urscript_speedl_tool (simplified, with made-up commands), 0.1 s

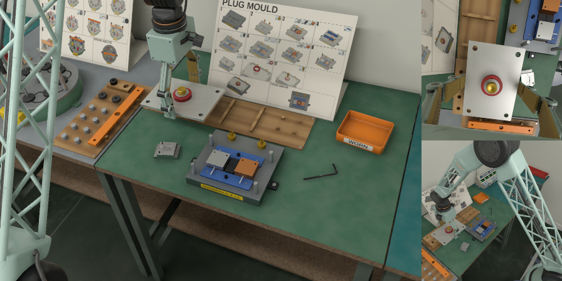R -156 800 960, 0 100 -2, -43 -2 -90, 143. Base. Camera 1672, -7 72 70, 100 9 0

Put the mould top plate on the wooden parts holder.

speedl(in_tool([-0.192, -0.125, -0.006, 0.00, 0.00, 0.00]), a=5)
rq_move(67)
set_base([0.000, 0.000, 0.00])
